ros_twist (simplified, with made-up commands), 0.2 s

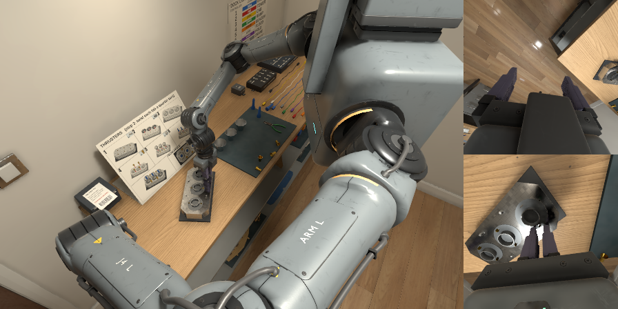R 399 -154 68, 0 0 -100, -47 -88 0, 13. L 481 374 269, 0 0 -100, 0 -100 0, 94. Base. Camera 249 529 951, 5 -67 -74, -100 -7 0

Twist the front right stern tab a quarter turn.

right_twist: {linear: {x: 0.001, y: -0.002, z: -0.021}, angular: {x: 0.00, y: 0.00, z: 0.00}}
right_gripper: {position: 0.013}
left_twist: {linear: {x: 0.000, y: 0.000, z: 0.000}, angular: {x: 0.00, y: 0.00, z: 0.00}}
left_gripper: {position: 0.094}
cmd_vel: {linear: {x: 0.000, y: 0.000}, angular: {z: 0.00}}
